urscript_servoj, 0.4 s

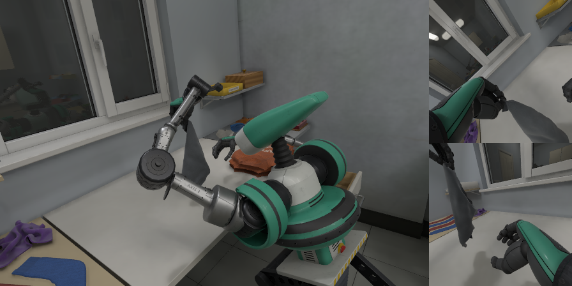R joints 74 64 -38 116 109 -47 27, 535 -87 948, -16 77 -62, 89 39 25, 39, tips 15 20 124, 21 74 126, 4 75 125, -12 75 122, -27 77 109. L joints 153 40 -78 100 84 -91 54, 535 95 1166, 30 -2 -95, -95 12 -30, 0, tips 15 -52 120, 22 -58 126, 4 -50 123, -13 -50 122, -28 -52 110. Torso joints 87. Base. Camera -306 691 1442, 70 -62 -35, -69 -72 -9
servoj([1.2870, 1.1120, -0.6606, 2.0318, 1.9079, -0.8258, 0.4657]) # right
rq_move(151) # right
set_thumb([0.015, 0.020, 0.124]) # right
set_index([0.021, 0.074, 0.126]) # right
set_middle([0.004, 0.075, 0.125]) # right
set_ring([-0.012, 0.075, 0.122]) # right
set_little([-0.027, 0.077, 0.109]) # right
servoj([2.6716, 0.7062, -1.3657, 1.7440, 1.4694, -1.5872, 0.9366]) # left
rq_move(255) # left
set_thumb([0.015, -0.052, 0.120]) # left
set_index([0.022, -0.058, 0.126]) # left
set_middle([0.004, -0.050, 0.123]) # left
set_ring([-0.013, -0.050, 0.122]) # left
set_little([-0.028, -0.052, 0.110]) # left
set_torso([0.087])
set_base([0.000, 0.000, 0.0000])

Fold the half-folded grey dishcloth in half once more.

set_middle([0.004, 0.074, 0.125]) # right
set_little([-0.027, 0.076, 0.109]) # right
set_thumb([0.018, -0.068, 0.111]) # left
set_index([0.020, -0.041, 0.119]) # left
set_middle([0.005, -0.048, 0.122]) # left
set_ring([-0.013, -0.049, 0.122]) # left
